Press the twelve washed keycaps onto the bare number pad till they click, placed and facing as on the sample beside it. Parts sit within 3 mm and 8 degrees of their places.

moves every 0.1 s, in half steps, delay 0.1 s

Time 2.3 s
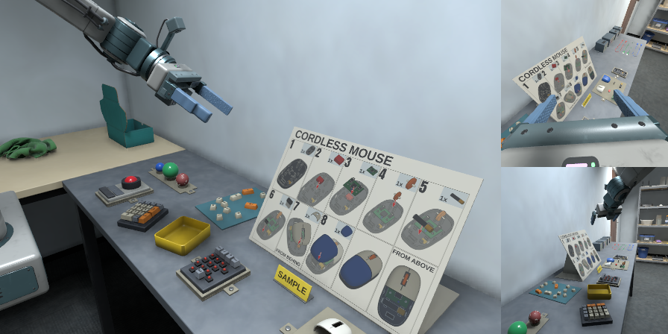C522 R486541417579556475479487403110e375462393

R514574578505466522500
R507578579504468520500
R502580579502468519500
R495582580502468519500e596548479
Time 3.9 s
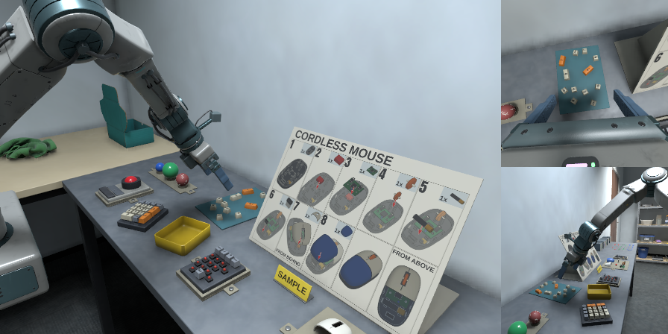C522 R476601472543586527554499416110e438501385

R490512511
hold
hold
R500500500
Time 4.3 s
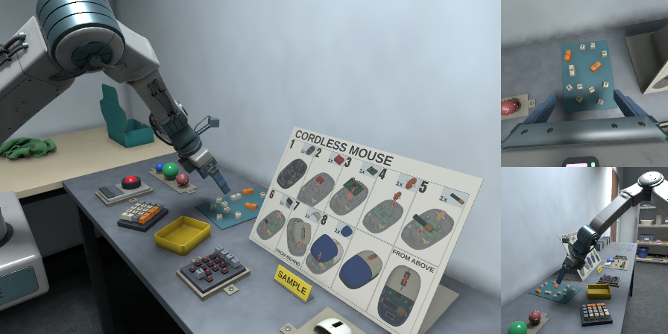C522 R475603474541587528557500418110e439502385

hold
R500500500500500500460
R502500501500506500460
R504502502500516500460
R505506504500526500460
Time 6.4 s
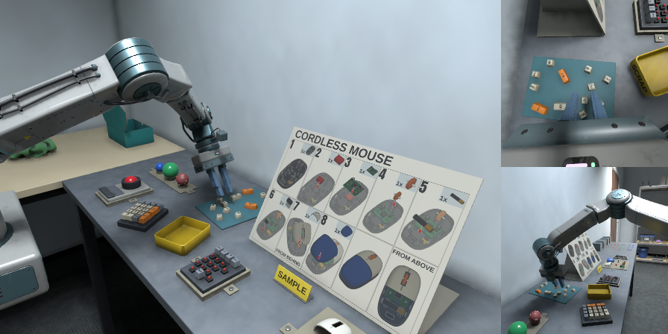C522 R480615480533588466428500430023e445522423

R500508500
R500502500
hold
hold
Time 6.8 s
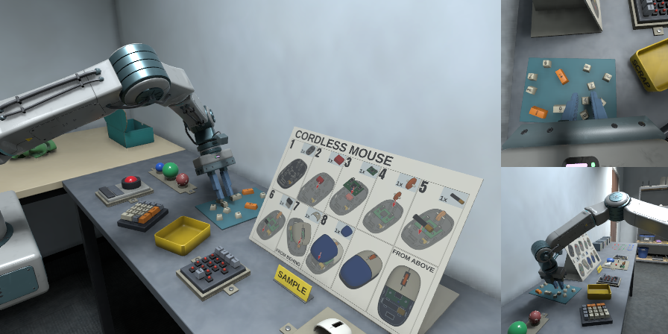C522 R481617480532588464425500433023e445524425

R500500500
hold
R500508500500502500500
R498520499
R498526499
R498522499
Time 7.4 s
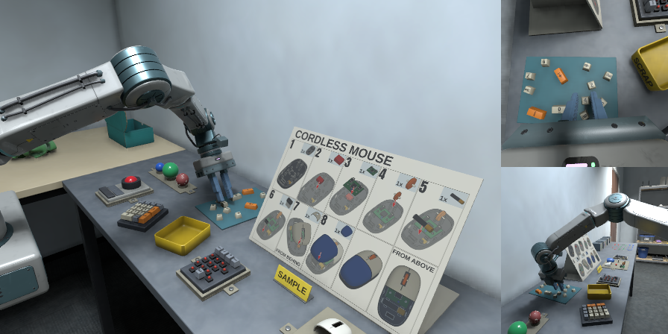C522 R480619480531588464425500434023e445525425

R500514500
hold
hold
R500498500502500501497
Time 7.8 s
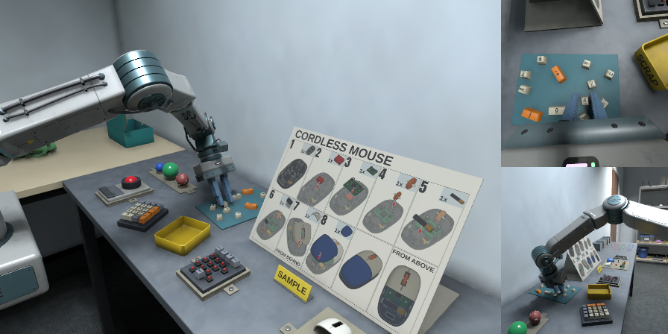C522 R480622480531588464425500434023e446527426

hold
hold
hold
R500500500500500500496
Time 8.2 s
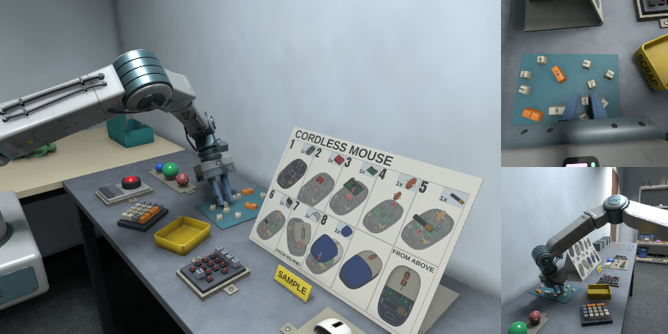C522 R480622480531588465425500434023e446527425

hold
R500500500500500500497
hold
R500500500500500500497
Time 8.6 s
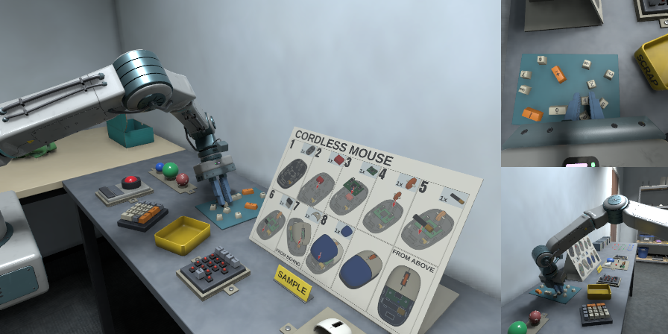C522 R480622480531588465425500434016e446527425

hold
hold
R500488500
R500472500
R500468500
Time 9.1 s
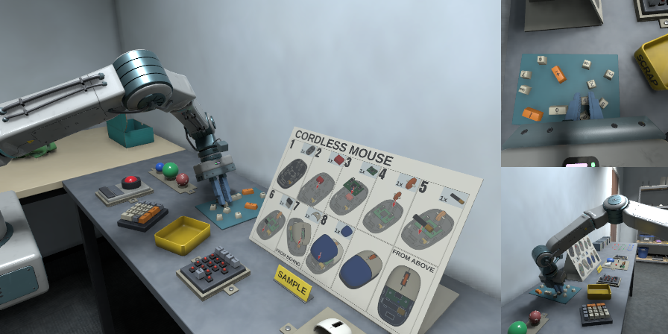C522 R481621480531588465425500434014e446526425

R499480497
R501490498
hold
hold
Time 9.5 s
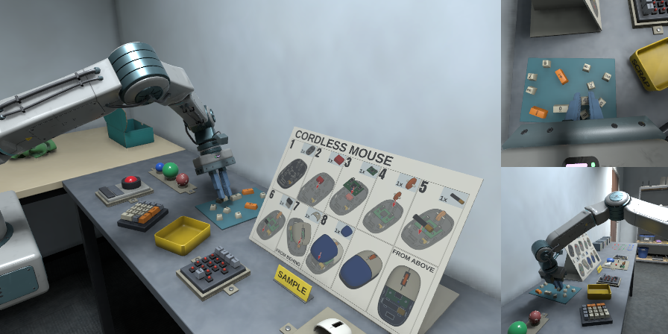C522 R481616480531588465425500434014e445523424

hold
R499482493500496500500
R499460484500490500500
R498444466500478500500e494448448
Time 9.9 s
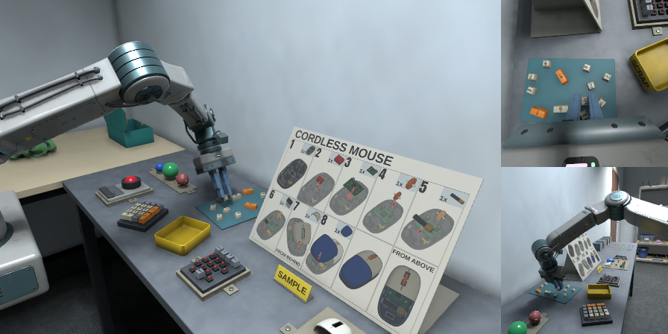C522 R480615479531588465425500433014e445522424

R499440451500466500500e491438427
R499440433500456500500e483426406
R498440421500448500500e474422392
R496446416500444500500e466424384
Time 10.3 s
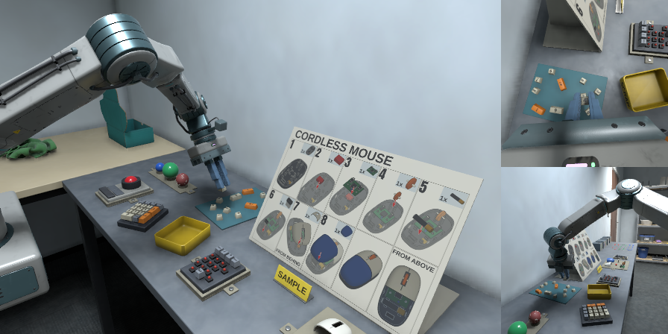C522 R480603470539588473442500418014e442509410

R496454416500444500500e458432383
R496458416500444500500e449440383
R495462418500446500500e441450386
R495468427500452500500e443462400
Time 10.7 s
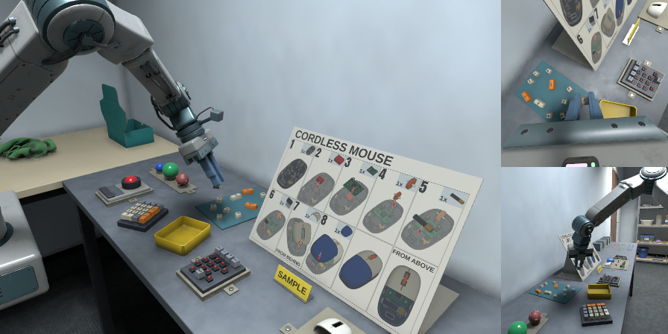C522 R479593452547588490480500402014e434495385

R494476442500460500500
R497484459500470500500
R499490473500482500500
R500496487499492502500
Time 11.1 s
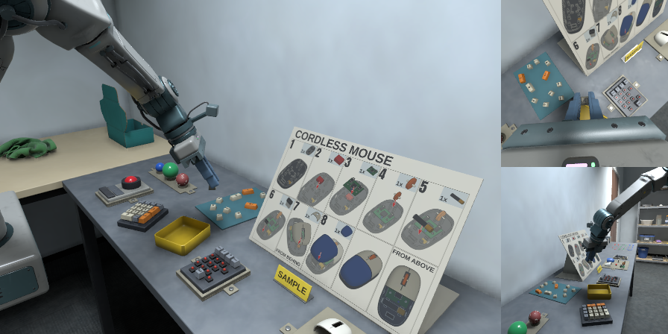C522 R478587439548588504509500400014e423488368

R500498496499496502500
hold
hold
hold
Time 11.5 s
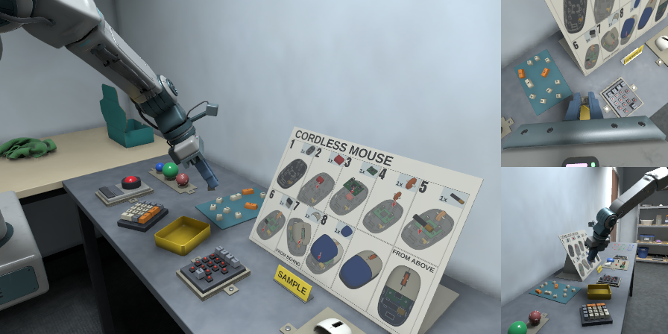C522 R478587438547588506514500401014e421488365

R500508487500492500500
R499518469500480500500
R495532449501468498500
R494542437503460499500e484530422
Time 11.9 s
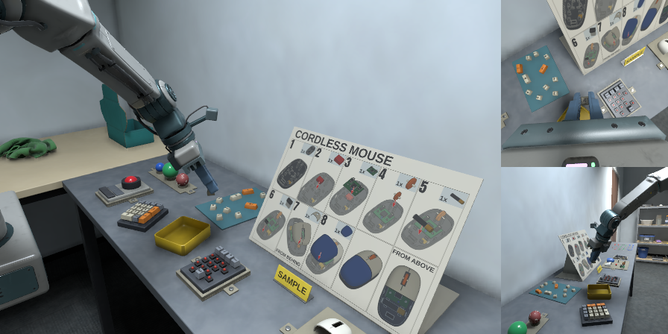C522 R478589434546588511523500403014e420488362

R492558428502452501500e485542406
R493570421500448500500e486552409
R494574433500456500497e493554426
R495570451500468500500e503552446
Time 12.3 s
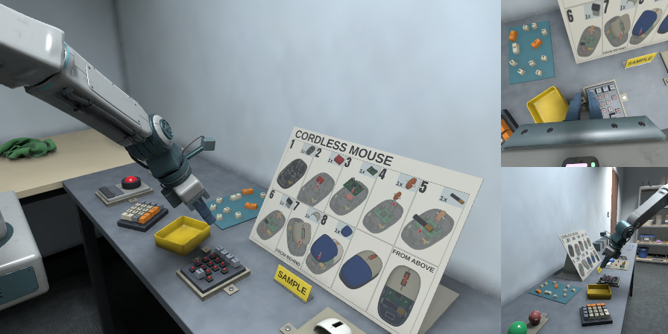C522 R477602418540588526554500416013e417496345

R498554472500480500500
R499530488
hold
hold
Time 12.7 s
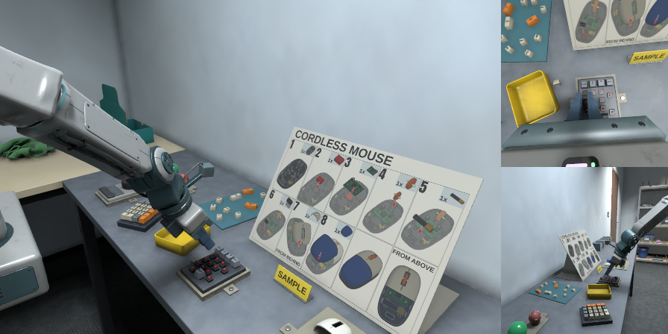C522 R476611413537588531564500423010e418504337

R500500504497508501511
R500502509496518503500
R499502515494530504500
R498502519493538506500
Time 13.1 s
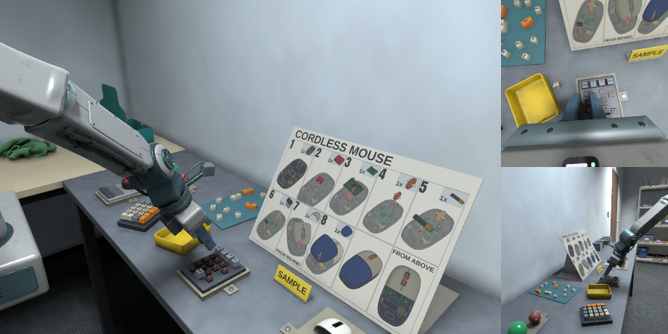C522 R476612414538589526557499418021e419505338

R498504523492546507500e539506543
R499504526491552509500e545506555
R499504526490554511500e546504562
R499504526492554512500e542504564
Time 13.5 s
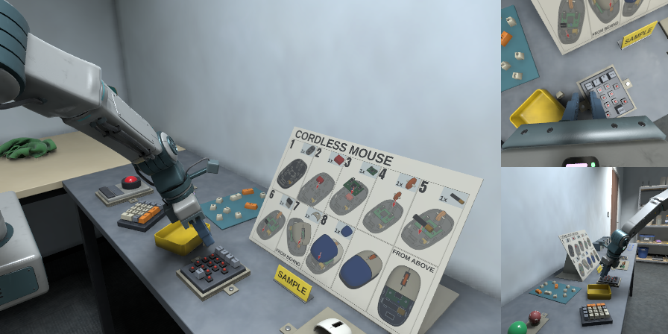C522 R476612419539592508527497404021e427506347

R497504525494554513500e539508563
R497504525494554513500e536510559
R496504527494554513500e535514557
R496506527496554514500e531516550
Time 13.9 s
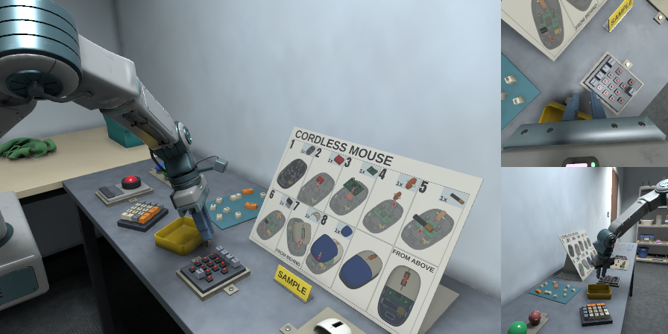C522 R475613425528595488483493402021e437508362

R495506524498554513500e528520544
R495506524500554513500
R494506522501546512500
R495506520502538510500
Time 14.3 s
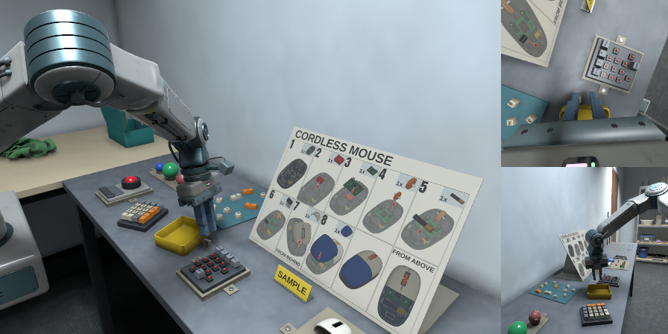C522 R474615430514597481452490413021e442511369

R498504513501526507500
R500504509500518504500
R498504504
R499502502500504500500
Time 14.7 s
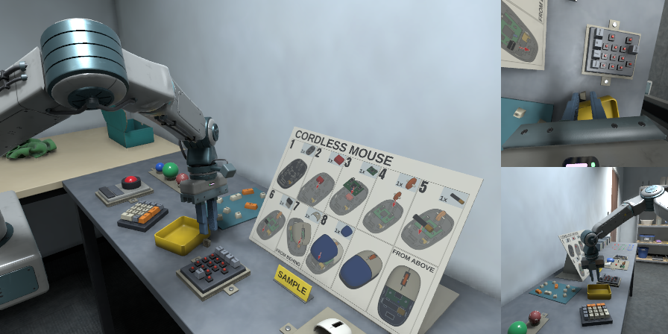C522 R474616433506598479438488423021e444513373

hold
R500500500
hold
hold
R500516500
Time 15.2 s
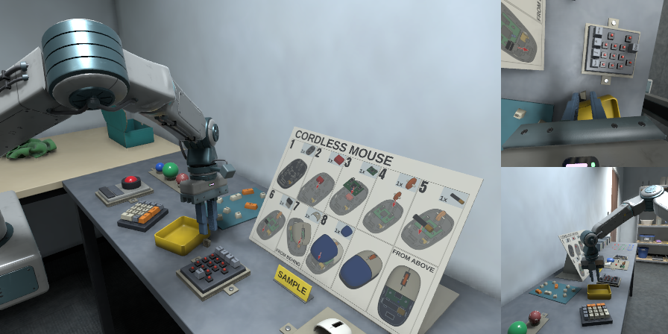C522 R473616433506598479437488423021e444514373

R500532500502498501500e511524496
R500536500e512528497
R501530498
R500522500
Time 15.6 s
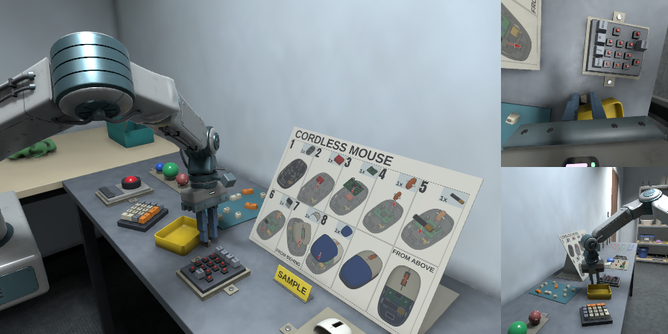C522 R473622432506598480438488423021e446517373

R500516500
hold
hold
R500500500500500500497
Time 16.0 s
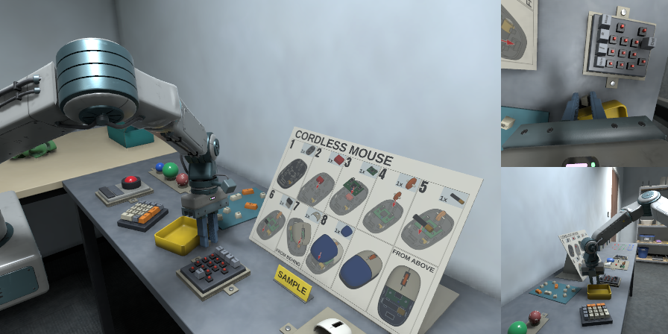C522 R474624432506598480438488423021e447519373

R500500500500500500496
hold
R499500502500500500497
hold
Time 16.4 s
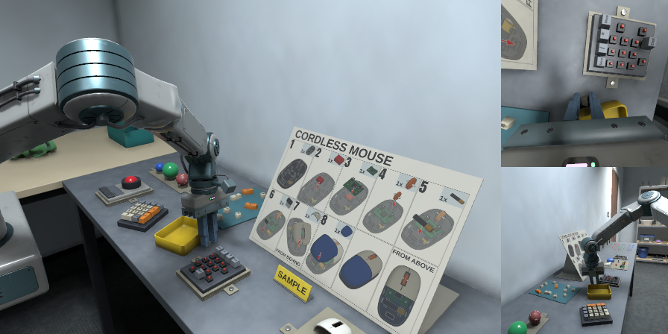C522 R474624432506598480438488423014e447519373

R500500500500500500497
hold
hold
R500498500
R501490498
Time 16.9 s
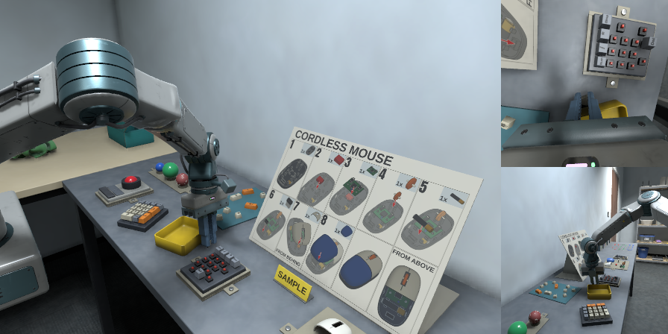C522 R474624433506598480438488423012e447519374

R504482495
R504480495
R504486495
R503492499
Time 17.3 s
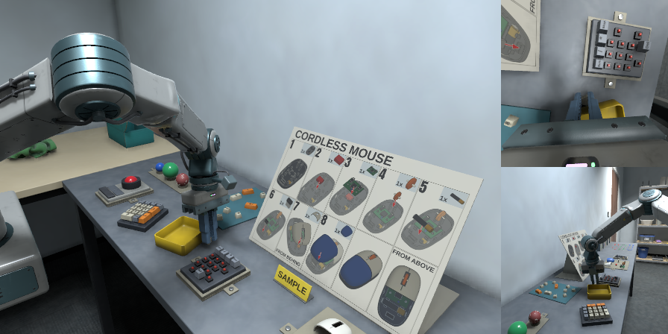C522 R474621432506598480438488423012e446517373

hold
hold
hold
R504498502500492500500
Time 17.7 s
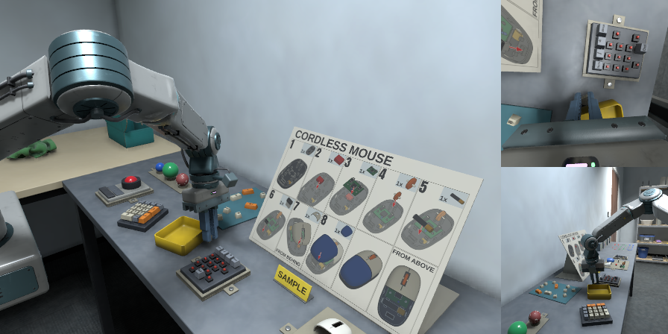C522 R474620432506598480438488423012e446517373

R509494504500482500500
R517494506500472500500
R523496509500464500500e503508495
R525498512501456498500e504514495
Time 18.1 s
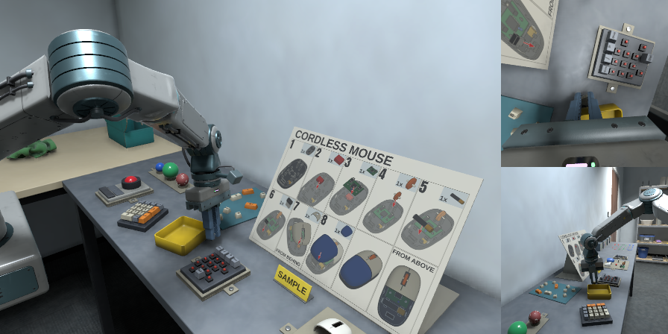C522 R477620433509598481450488414012e445517373

R529500514501450498500e504512495
R529504514500446500500e506514496
R529508514498448499500e506516496
R525510512500454500500
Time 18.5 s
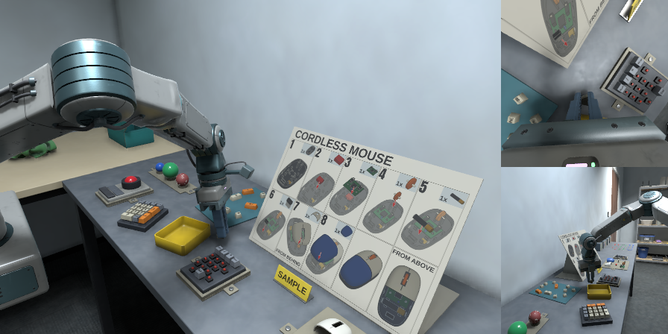C522 R483620435515598485484488402012e447519372

R520510509501462498500
R513512506501474498500
R507514503500484500500
R505510503500492500500
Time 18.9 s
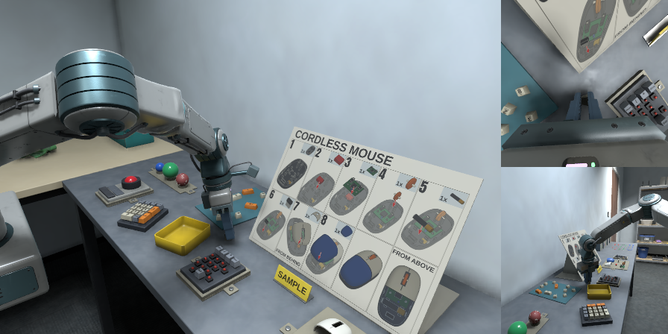C522 R486622437519598490508488401012e447522371

R502506501
R500504500
R500504500
R500502500
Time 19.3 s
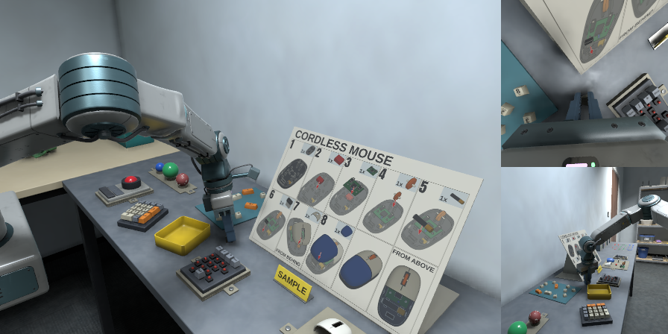C522 R487624437519598490510488401012e448523371

R500500500500500500509
hold
R500500500
hold
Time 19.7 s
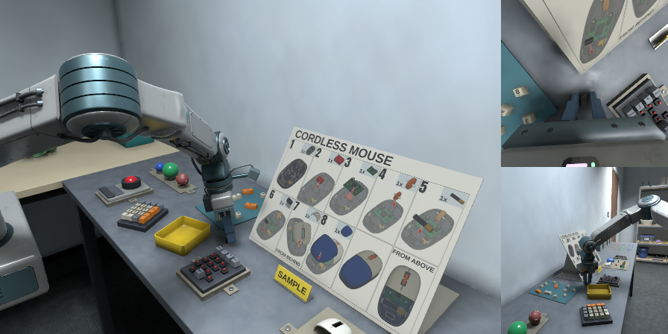C522 R487624437519598490510488401021e448524371

R500496500
R500480500
R498462499501504498500
R498466499502518492500
R499484497502534486500e495482506
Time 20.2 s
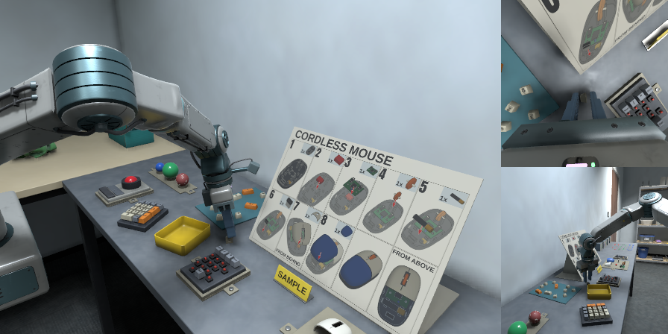C522 R487619437520597490508488401021e447521371

R502494496502546481500e498486514
R500496496502552477500
R499494497499554475500
R499494497496554476500
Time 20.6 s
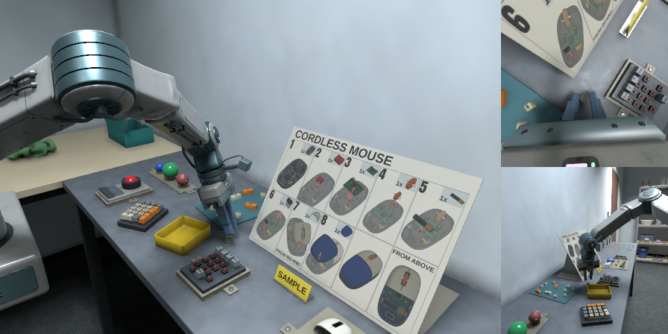C522 R487618436530594483473491404021e446517374

R497496496493554477500e506498552
R497496496490556475500
R497496496489556477500
R498496499486556478500e509514564
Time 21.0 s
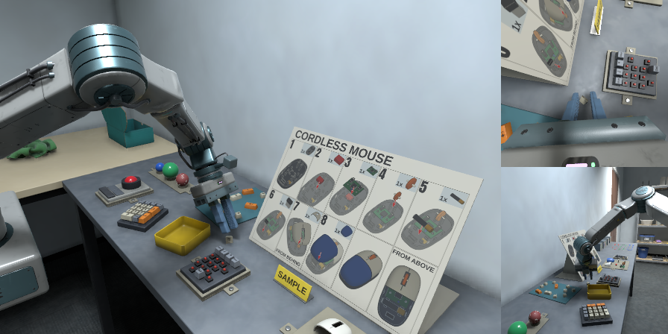C522 R486617436535587465437494423021e447515385

R497496496483554481500
R496496498482554482500
R497496501481554484500
R497496501478554485500e510542562
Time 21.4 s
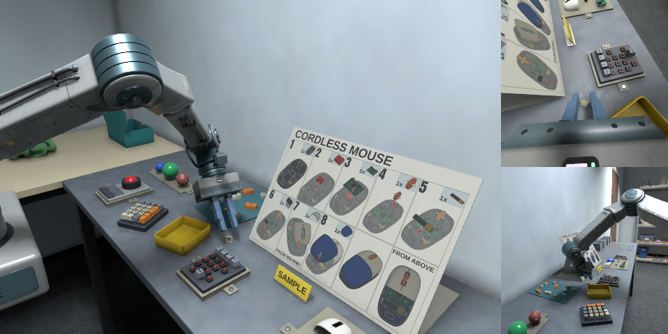C522 R486616436528577443411498454021e449519398

R497498501480548491500
R498500499484538492509e501528549
R498498499487526494500
R497498501490516498500e493506532
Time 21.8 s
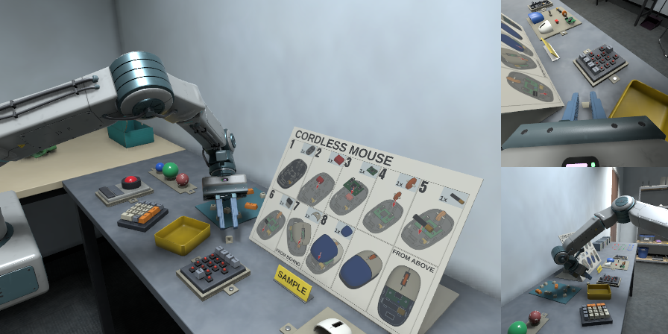C522 R485615435512567427401500484030e450526410

R500500500496510500500e493498523
hold
hold
hold
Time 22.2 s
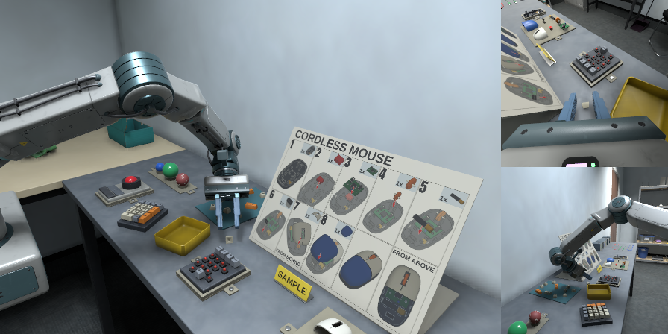C522 R485615436508564424400501490030e449527415

R500516500500494500500
R500530500500488500500
R500534500
R502524501
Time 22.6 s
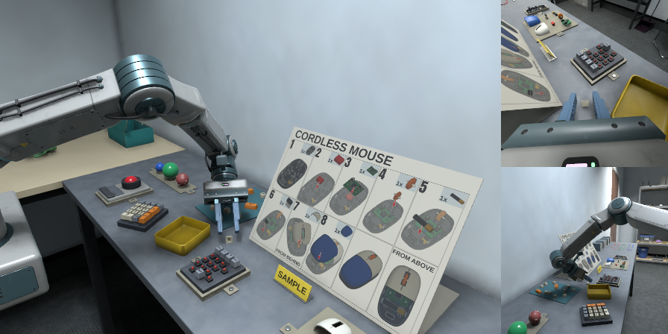C522 R485619436511564424401500485030e449528416

R499518502
R499512502
R500506500
R501502498500500500497
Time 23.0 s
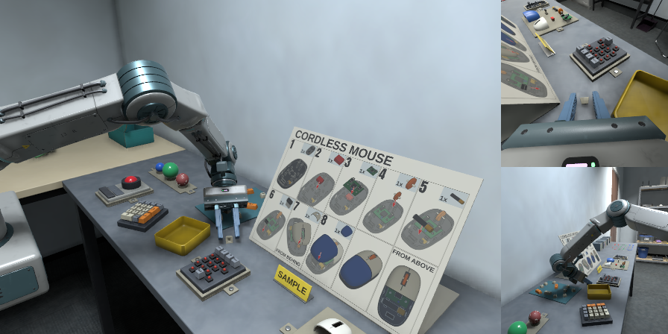C522 R485623436512564424401500485030e450531417

R500500500500500500496
hold
R500498500500500500497
hold
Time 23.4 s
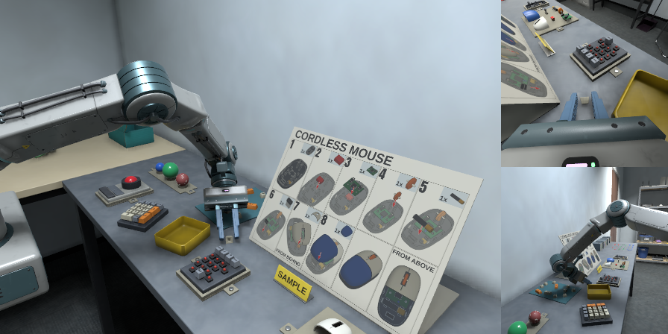C522 R485623436512564424401500485023e450531417

R500500500500500500497
R500500500
R500500500500500500497
hold
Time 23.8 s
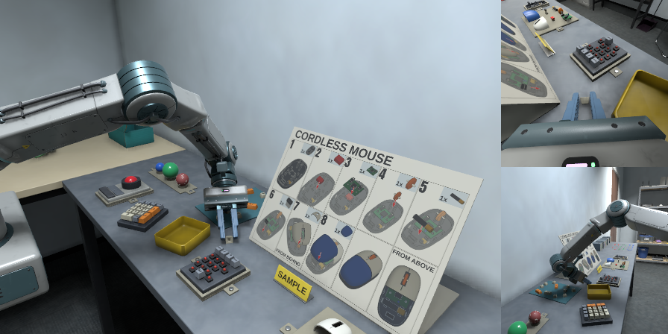C522 R485623436512564424401500485017e450531417

hold
R500498500
R500490500
R500482500503500499500
R500478500513500502500
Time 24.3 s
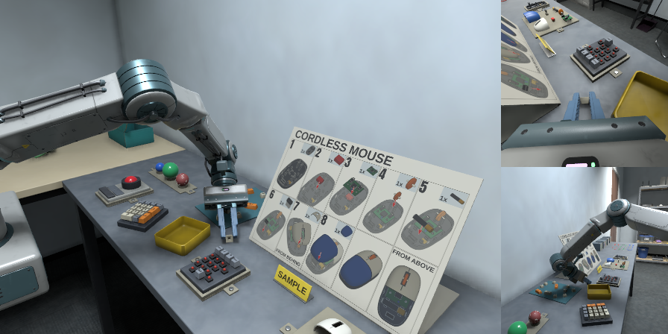C522 R485621436512564424401501485018e450530417

R499480497527500504500
R500486496539500505500
R500494496548500507500
R501498498551500509500
